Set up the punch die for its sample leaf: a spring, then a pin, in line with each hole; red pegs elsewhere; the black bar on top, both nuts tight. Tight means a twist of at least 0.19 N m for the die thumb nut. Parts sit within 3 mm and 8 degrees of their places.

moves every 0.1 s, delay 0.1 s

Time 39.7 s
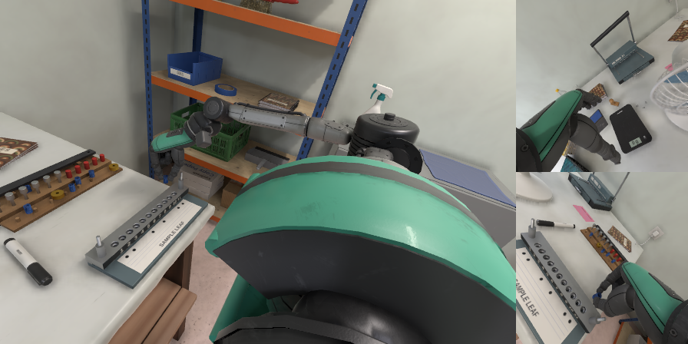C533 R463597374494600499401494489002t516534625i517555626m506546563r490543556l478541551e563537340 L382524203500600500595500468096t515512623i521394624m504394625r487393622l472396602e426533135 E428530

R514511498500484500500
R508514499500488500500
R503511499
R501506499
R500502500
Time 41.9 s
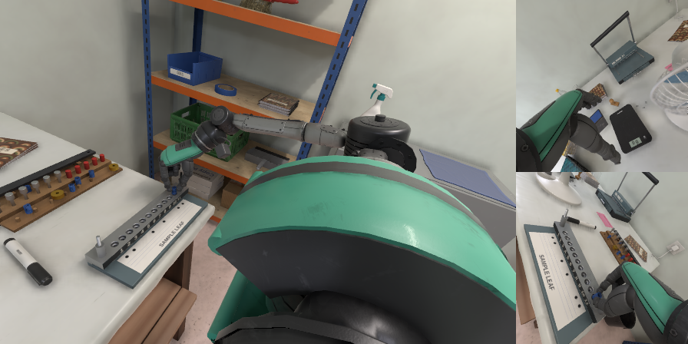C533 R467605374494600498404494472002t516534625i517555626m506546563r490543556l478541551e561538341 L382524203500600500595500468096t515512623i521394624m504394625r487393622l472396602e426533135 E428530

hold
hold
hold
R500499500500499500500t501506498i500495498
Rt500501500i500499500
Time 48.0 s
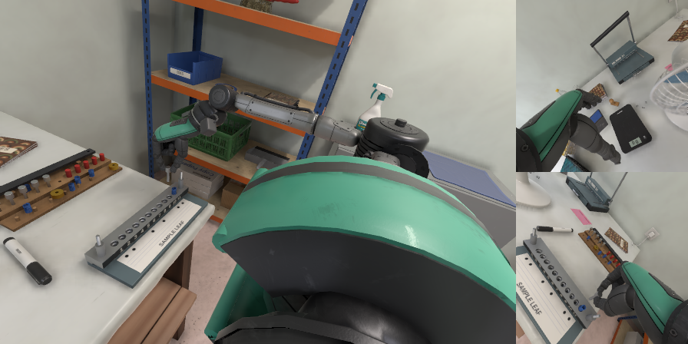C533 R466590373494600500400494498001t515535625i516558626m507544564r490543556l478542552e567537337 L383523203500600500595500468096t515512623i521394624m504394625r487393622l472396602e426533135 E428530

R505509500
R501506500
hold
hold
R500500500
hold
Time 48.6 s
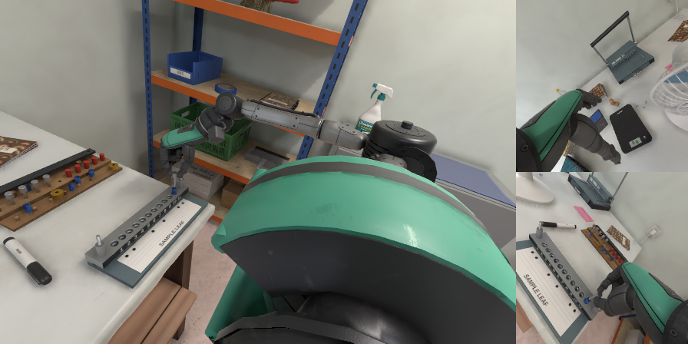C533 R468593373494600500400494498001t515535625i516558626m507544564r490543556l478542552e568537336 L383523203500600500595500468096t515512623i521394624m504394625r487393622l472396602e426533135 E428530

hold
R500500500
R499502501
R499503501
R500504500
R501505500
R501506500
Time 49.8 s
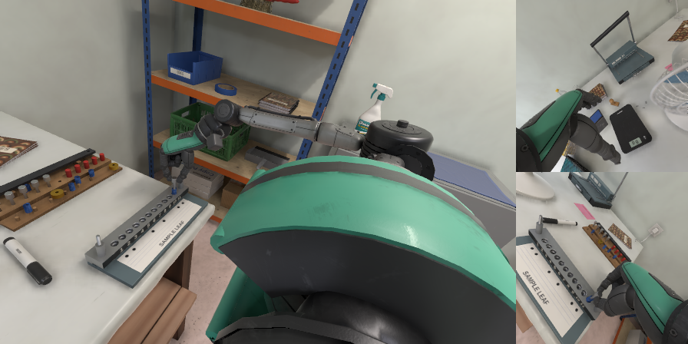C533 R467598374494600500400494498001t515535625i516558626m507544564r490543556l478542552e567537337 L383523203500600500595500468096t515512623i521394624m504394625r487393622l472396602e426533135 E428530

R500505500
R500505500
R500505500
R500505500
R500505499
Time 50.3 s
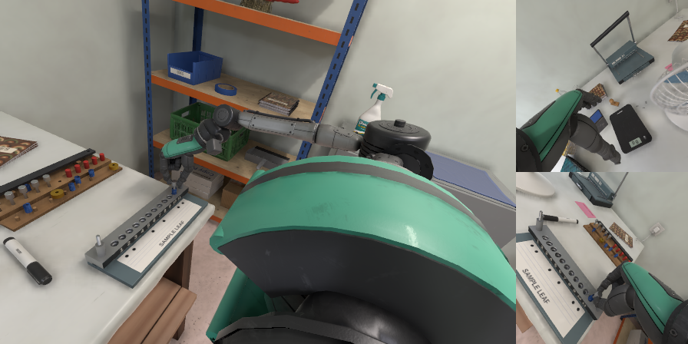C533 R467600374494600500400494498001t515535625i516558626m507544564r490543556l478542552e566537337 L383523203500600500595500468096t515512623i521394624m504394625r487393622l472396602e426533135 E428530

R500505499
R500505499
R501504500
hold
hold
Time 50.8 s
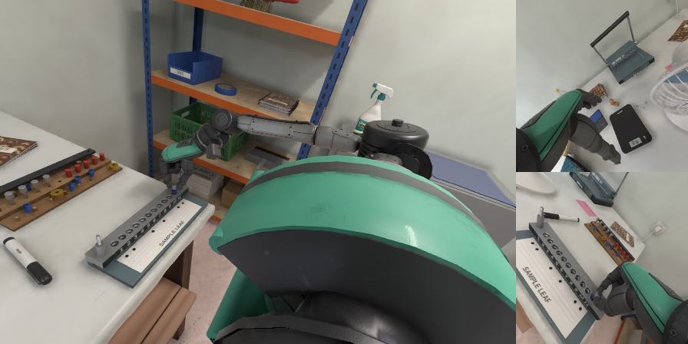C533 R468603374494600500400494498001t515535625i516558626m507544564r490543556l478542552e566538337 L383523203500600500595500468096t515512623i521394624m504394625r487393622l472396602e426533135 E428530

R500500500t502510498
hold
Rt502507498i501493498
Rt500502499i500498499
R500500500500499500500t499499500i500501500
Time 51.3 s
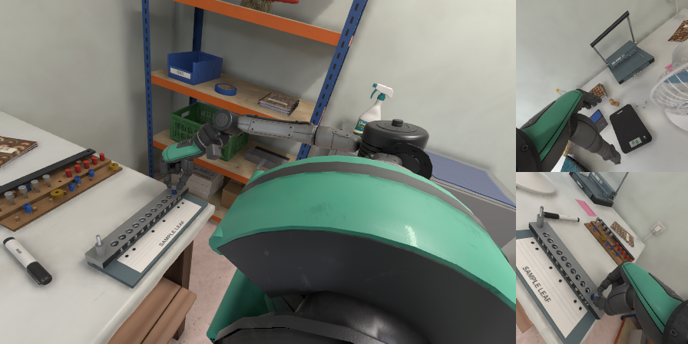C533 R467603374494600500400494498002t516535625i516558626m507544564r490543556l478542552e566538337 L383523203500600500595500468096t515512623i521394624m504394625r487393622l472396602e426533135 E428530

Rt499499500i500501500
R500499500500500500500t500498500i500502500
R500498500t500498500i500502500
Rt500495500i499506500m500500502r500499501l500499501
R500496500t500494499i499507499m500498504r500498504l501498503
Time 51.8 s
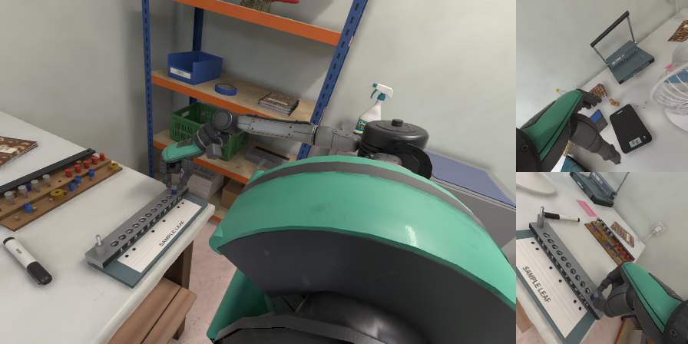C533 R467602374494600500400494497007t515531625i516562626m507544564r490543556l478541552e566538337 L383523203500600500595500468096t515512623i521394624m504394625r487393622l472396602e426533135 E428530

R500494500m500499507r500499503l501498503
R498487499i500503500r500499506l500499505
R493481499t500499500m500501504r500499505
R477478498m500500502r500499505l500500504
R461481497i500499500m499500502r500500502
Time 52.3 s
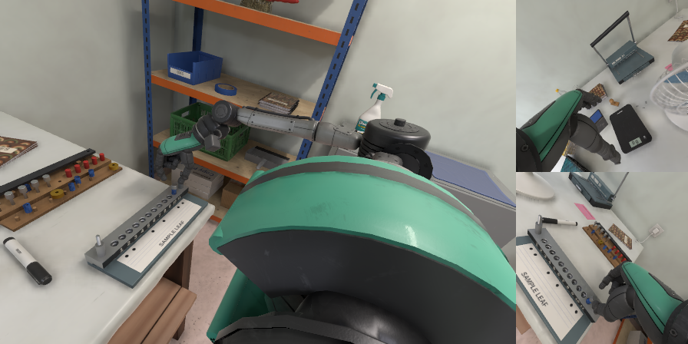C533 R464595373494600500400494497014t515526624i515568626m507543572r490540564l478539558e564537339 L383523203499600500595501468096t515512623i521394624m504394625r487393622l472396602e426533135 E428530

R450488495m499500502r500500502
R447495495
R446499495
R446500495
R446502494501500501500
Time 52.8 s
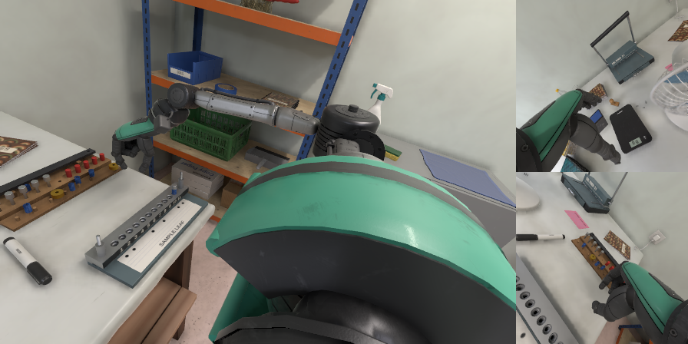C533 R438592371494600499400494497014t515526624i515568626m506543574r490540566l478539559e544539348 L383523203499600500595501468096t515512623i521394624m504394625r487393622l472396602e426533135 E428530

R446504495
R447508495e451503506
R449513495
R456518497
R466525497501501500500
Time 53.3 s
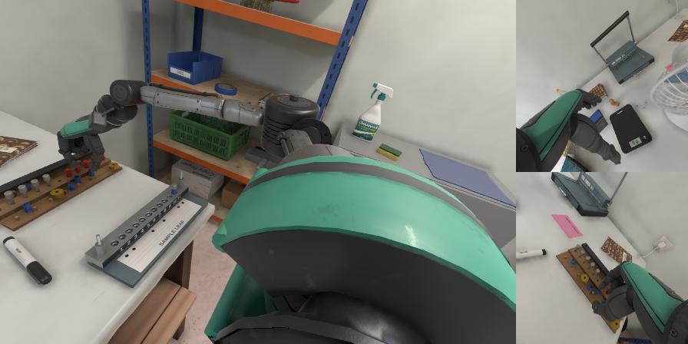C533 R412597368494600499400494497014t515526624i515568626m506543574r490540566l478539559e520541350 L383523203500600500595500468096t515512623i521394624m504394625r487393622l472396602e426533135 E428530

R480524499
R492520500
R499512501
R500506500
hold
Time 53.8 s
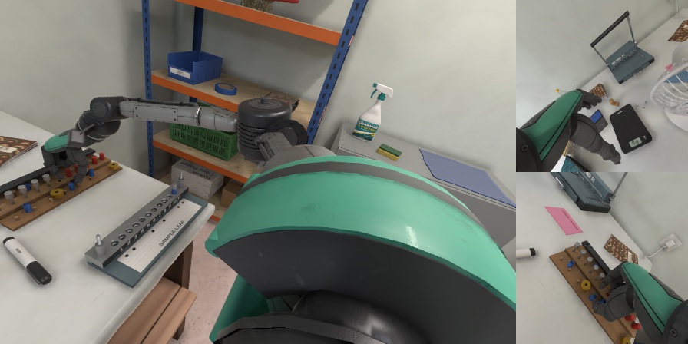C533 R406606368494600500400494498014t515526624i515568626m506543574r490540566l478539559e513544349 L383523203499600500595500468096t515512623i521394624m504394625r487393622l472396602e426533135 E428530

hold
hold
R501507500t500505500i500494500
R501513500
R501513499i500494500
R501507500t500504500i501493500
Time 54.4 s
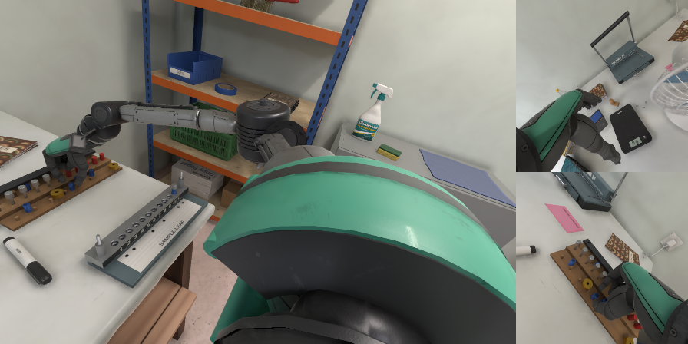C533 R407609368494600500400494498007t515530624i515563626m506543574r490540566l478539559e513545349 L383523203500600500595500468096t515512623i521394624m504394625r487393622l472396602e426533135 E428530

Rt500504500i501494500
Rt500504500i501493500
Rt500501500i500497499
R500498500t501504498i501493497m500500499r500500499
R500491500t501509497i501491496m501500497r500500497l501500497
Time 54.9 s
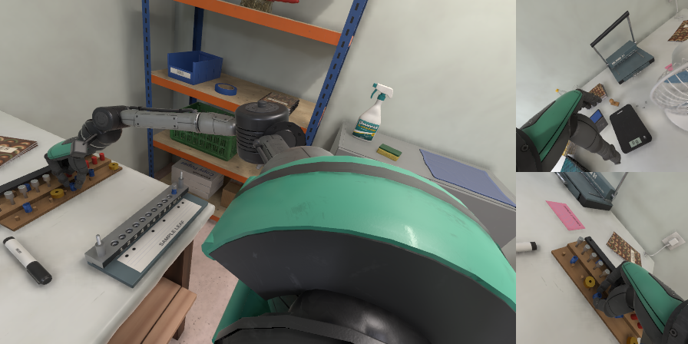C533 R407610368494600500400494498002t515532625i516556626m506543574r490540566l478539559e513545349 L383523203500600500595500468096t515512623i521394624m504394625r487393622l472396602e426533135 E428530

R503481500
R516473500m500500497r500500497
R531472500i501493498m500500497r500500497l501500498
R544477501m500500497r500500497l501501498
R550484501
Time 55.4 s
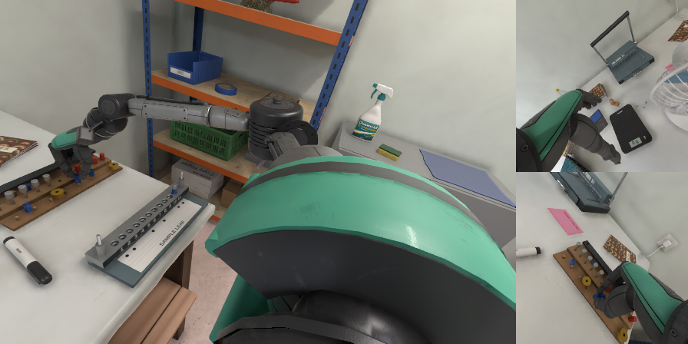C533 R415600368494600500400494498001t515533624i516556625m506544569r490540562l479539556e526541350 L383523203500600500595500468096t515512623i521394624m504394625r487393622l472396602e426533135 E428530

R553491501m500500497r500500497l500500498
R554494501
R554496501m500500497r500501497l500500498
R554497501
R554500501m500501497l500501498
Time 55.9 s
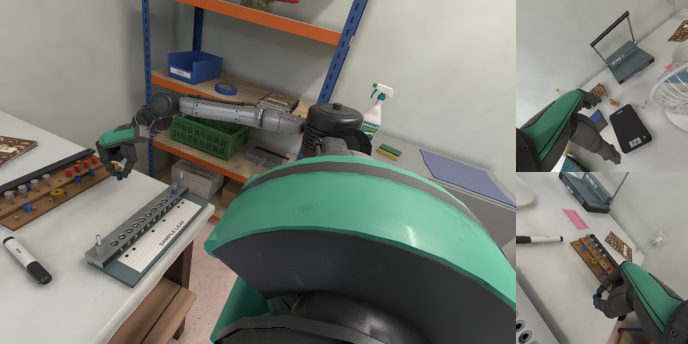C533 R441596369494600501400494498001t515533624i516556626m507544565r491540558l479540553e550538346 L383523203500600500595500468096t515512623i521394624m504394625r487393622l472396602e426533135 E428530

R553502501e544497480
R549505501r499501499l500501499
R541508500499499500500
R527514500
R512515500r500502499l500501500
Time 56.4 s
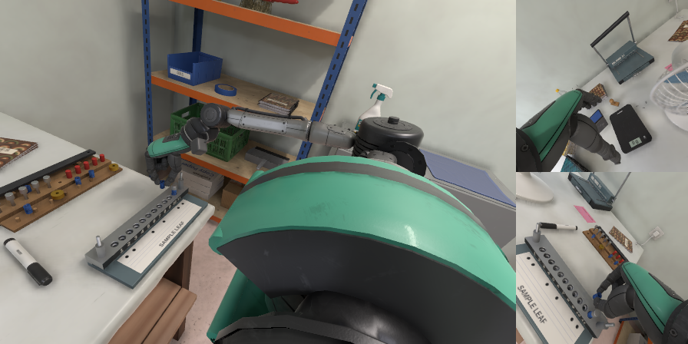C533 R464599369493600501400493497002t515533624i516556626m507545563r490542556l478541551e567537337 L382524203500600500595500468096t515512623i521394624m504394625r487393622l472396602e426533135 E428530

R503512500
R501506501
hold
R500500500
hold
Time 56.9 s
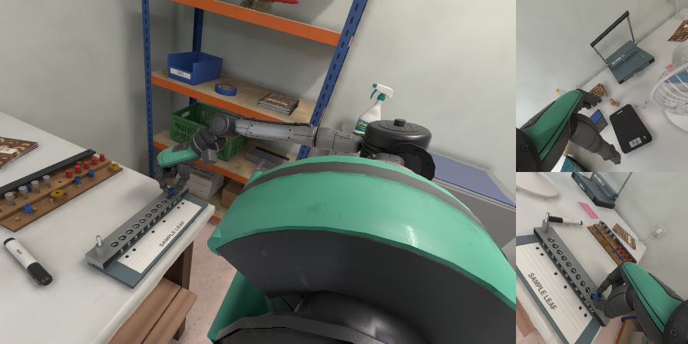C533 R466603369494600500400494497002t515533624i516556626m507545563r490543556l478542551e567537337 L382524203500600500595500468096t515512623i521394624m504394625r487393622l472396602e426533135 E428530

hold
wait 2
R498501499
hold
R499502500
R500502500
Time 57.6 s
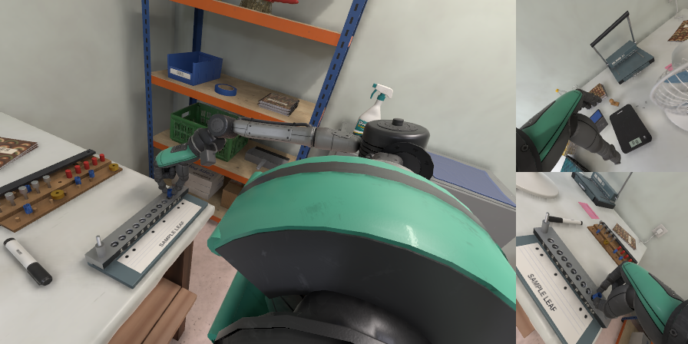C533 R465603369494600500400494497002t515533624i516556626m507545563r490543556l478542551e566537337 L382524203500600500595500468096t515512623i521394624m504394625r487393622l472396602e426533135 E428530

R500503500
R500504500
R500505500
hold
hold
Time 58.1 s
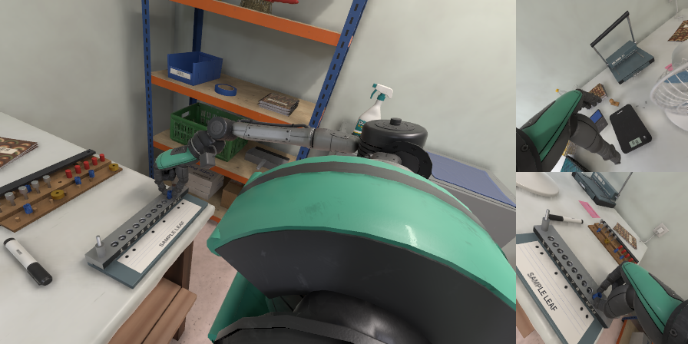C533 R465606369494600500400494497002t515533624i516556626m507545563r490543556l478542551e566537338 L382524203500600500595500468096t515512623i521394624m504394625r487393622l472396602e426533135 E428530

R500500500
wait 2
Rt501504499i501496499
Rt499500500i500499500
Rt500499500i500501500
R500499500t500498500i500501500
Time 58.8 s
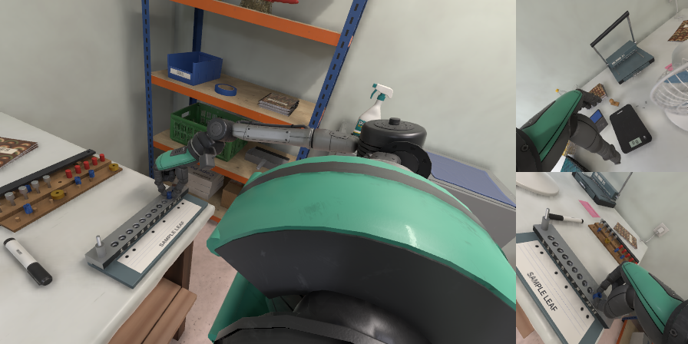C533 R465606369494600500400494497004t514532624i516557626m507545563r490543556l478542551e565537338 L382524203500600500595500468096t515512623i521394624m504394625r487393622l472396602e426533135 E428530

R500498500t501498500i500502500
Rt500497500i499503500
R501496500t500493500i499510499m500499504r500498504l501498502
R500493500t500495500l500499503
R497485500t500498500m500498505r500498507l501498505
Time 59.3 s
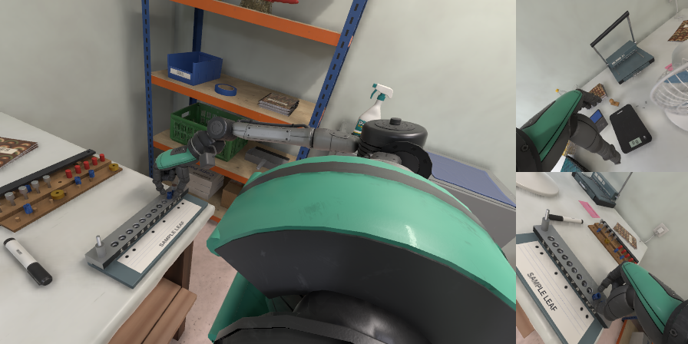C533 R465604369494600500400494497014t515526624i515565625m507544566r490541559l478541553e566537338 L382524203500600500595500468096t515512623i521394624m504394625r487393622l472396602e426533135 E428530

R491478499m500500506l500499504
R475476498r500500504
R457479498m500501504r500500502l500500502
R445485498r500500502
R442491497m499500502l500500502
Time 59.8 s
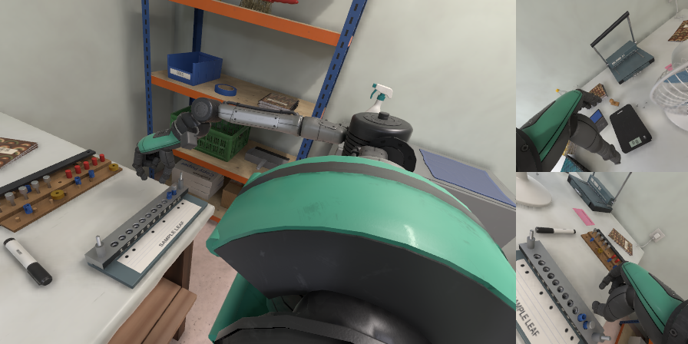C533 R450594369494600500400494497015t515526624i515568625m507544573r490541565l478540558e556537343 L382524203499600500595501468096t515512623i521394624m504394625r487393622l472396602e426533135 E428530

R441495496r500500501
R441496497
R441498497m500500501l501500501
R441500497
R441503497e445503502
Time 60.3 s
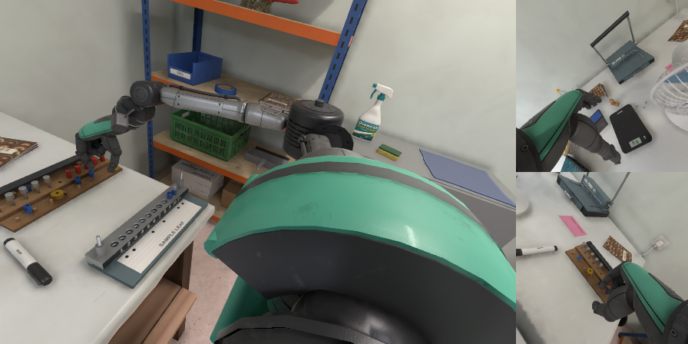C533 R421593367494600499400494497014t515526624i515568625m506543574r490541566l479540559e529541350 L382524203499600500595501468096t515512623i521394624m504394625r487393622l472396602e426533135 E428530

R442505497
R446508498
R453514498
R469518499
R485518500
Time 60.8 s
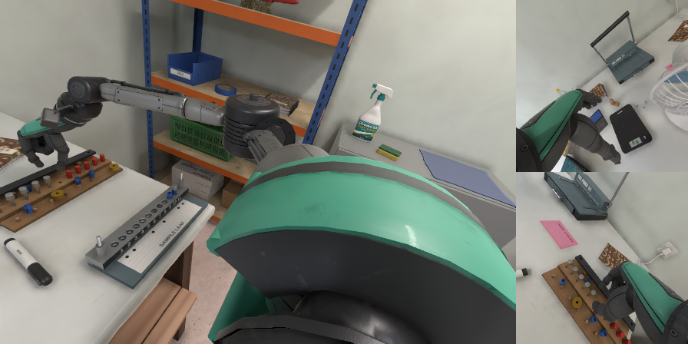C533 R396598365494600499400494497014t515526624i515568625m506543574r490541566l479540560e504544347 L382524203500600500595500468096t515512623i521394624m504394625r487393622l472396602e426533135 E428530

R497513501
R500506501
hold
R500501500501500500500
hold
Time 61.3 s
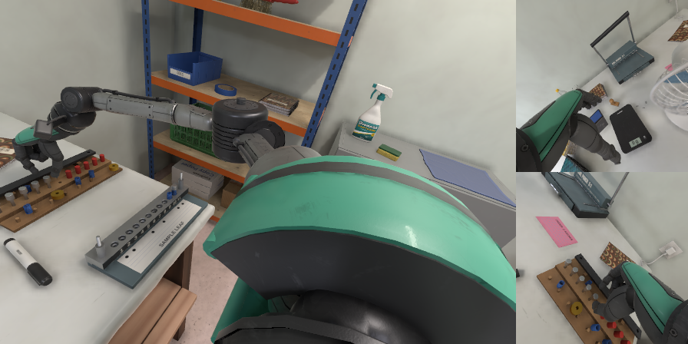C533 R395602365494600500400494497014t515526624i515568625m506543574r490541566l479540560e503545347 L382524203500600500595500468096t515512623i521394624m504394625r487393622l472396602e426533135 E428530

hold
hold
R501506500t501505500i500496500
R501512500
R501513500t500505500i500496500
R500507500t500504500i500496500
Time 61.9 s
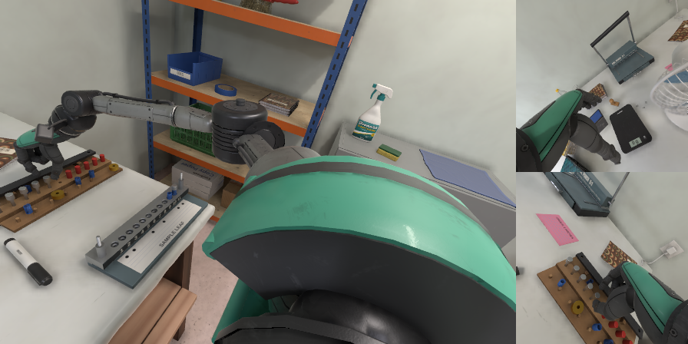C533 R395605365494600500400494497009t515530624i515565625m506543574r490541566l479540560e503546347 L382524203500600500595500468096t515512623i521394624m504394625r487393622l472396602e426533135 E428530

Rt500504500i500496500
Rt500504500i500496500
Rt499504500i500496500
R500498501t500504500i501496500
R500490501t500503499i500497499
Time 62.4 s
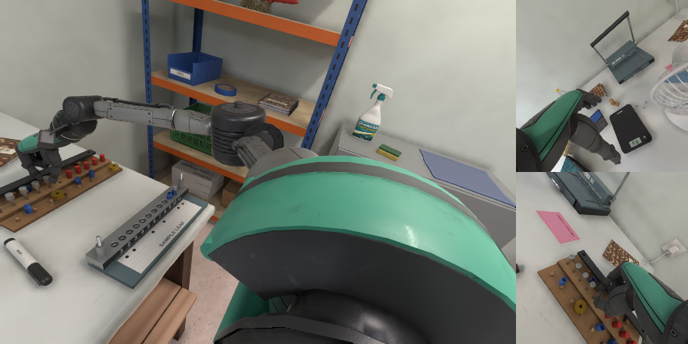C533 R395606365494600500400494497002t515535625i515560626m506543574r490541566l479540560e502547347 L382524203500600500595500468096t515512623i521394624m504394625r487393622l472396602e426533135 E428530

R502480500t501507497i501493497m500500497r500500498l500500498
R513470500r500500497
R526466501t501508498i501492498m500500497r500500497l501500497e529484509
R540471503i501493498m500500497r500500497
R549481502t501508498m500500497r500500497l500500498
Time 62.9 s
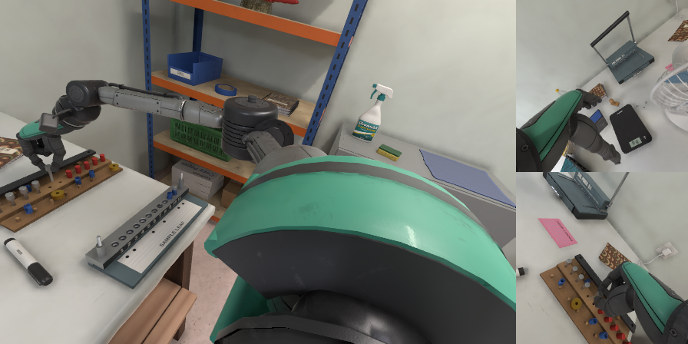C533 R402594366493600501400493497001t515536624i516559625m506544571r490540563l479540557e513541350 L383524203500600500595500468096t515512623i521394624m504394625r487393622l472396602e426533135 E428530

R554489502m500500497r500500497l500500498
R555492503
R555495503499500499500m500500497r500501497l500501498
R555497503
R555498502m500500497l500501498
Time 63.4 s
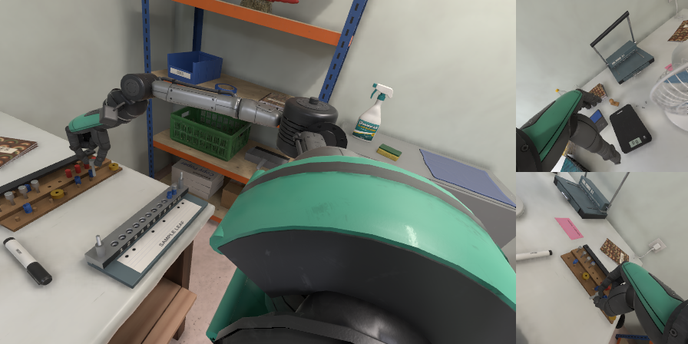C533 R428589367494600501400494498001t515536624i516559625m506544567r490541559l479540554e540539349 L383523203500600500595500468096t515512623i521394624m504394625r487393622l472396602e426533135 E428530

R555499502499500500500
R555500503m500501498r499501499e547499483
R555500503e544499480
R551501502e539499479
R545503502e533498480
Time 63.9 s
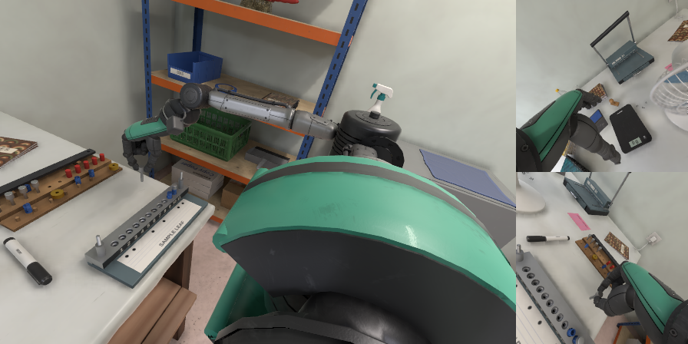C533 R455589368493600501400493498001t515536624i516559625m506545564r490542557l478541552e563537340 L383523203500600500595500468096t515512623i521394624m504394625r487393622l472396602e426533135 E428530

R530507501
R515509501
R505510500
R502506501
hold
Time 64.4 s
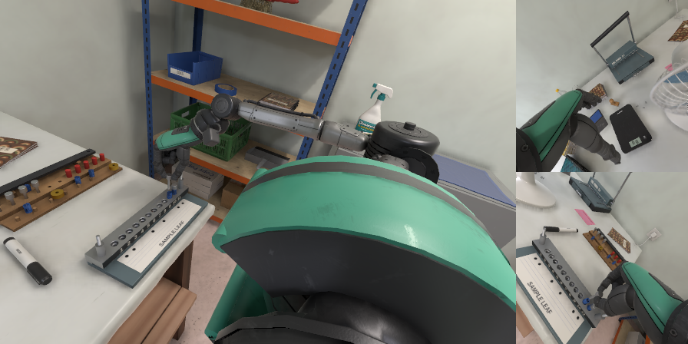C533 R466593369494600500400494498001t515536624i516559625m506545564r490542557l478541552e568537336 L383523203500600500595500468096t515512623i521394624m504394625r487393622l472396602e426533135 E428530

R500500500
hold
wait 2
R500500500
R501502500
R501504500
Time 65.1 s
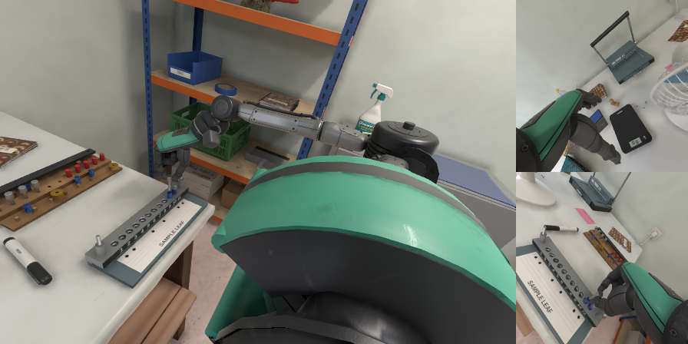C533 R466593369494600500400494498001t515536624i516559625m506545564r490542557l478541552e568537336 L383523203500600500595500468096t515512623i521394624m504394625r487393622l472396602e426533135 E428530

R501505500
R500505500
R500505500
R500505499
R500505499
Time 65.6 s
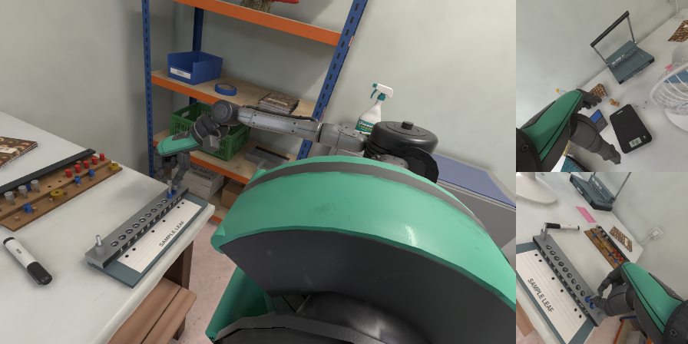C533 R466596369494600500400494498001t515536624i516559625m506545564r490542557l478541552e568537336 L383523203500600500595500468096t515512623i521394624m504394625r487393622l472396602e426533135 E428530

R500505500
R500505500
R500505500
R500505500
R501505500
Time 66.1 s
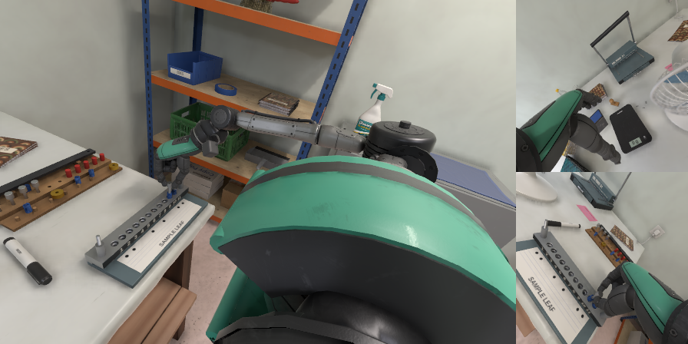C533 R466599369494600500400494498001t515536624i516559625m506545564r490542557l478541552e568537336 L383523203500600500595500468096t515512623i521394624m504394625r487393622l472396602e426533135 E428530

R501505500
R501505500
R500505500
R500505500
R500506500
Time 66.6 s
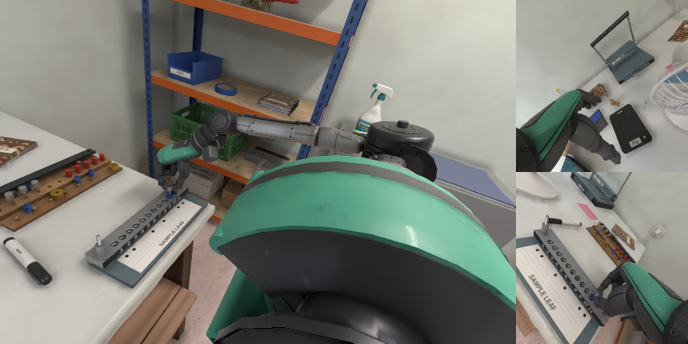C533 R466601369494600500400494498001t515536624i516559625m506545564r490542557l478541552e567537337 L383523203500600500595500468096t515512623i521394624m504394625r487393622l472396602e426533135 E428530

hold
R500502500
hold
hold
Rt501504499i501497499
R501499500500499500500t500501500i500499500
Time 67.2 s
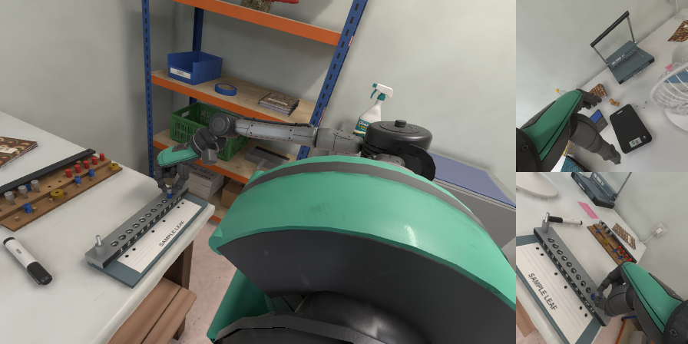C533 R466603369494600500400494498002t515536624i516559625m506545564r490542557l478541552e567537337 L383523203500600500595500468096t515512623i521394624m504394625r487393622l472396602e426533135 E428530

Rt500499500i500501500
R500499500500500500500t500498500i500501500
R500499500t500498500i500502500
R500498500t500497500i499503500
R500496500t500493500i499506500m500500502r500499502l500499502
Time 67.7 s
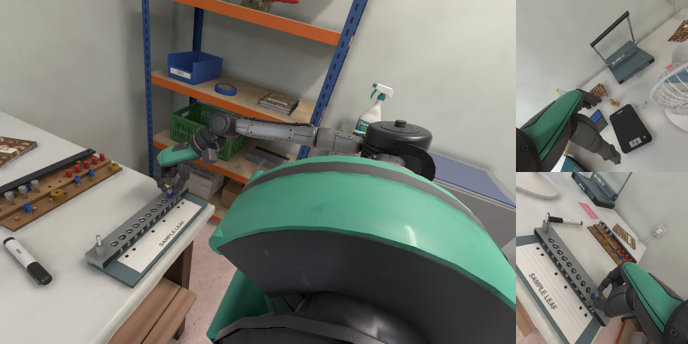C533 R466602369494600500400494497006t515533625i516562625m506545564r490542557l478541552e567537337 L383523203500600500595500468096t515512623i521394624m504394625r487393622l472396602e426533135 E428530

R499494499500501500500m500499507r500499504l501498503
R497489499500504500500l501499505
R493484497500508500500m500500502
R486485495500514500500m500500502r500500502l500500504
R479490493500518500500m500500502r500500502l500500502
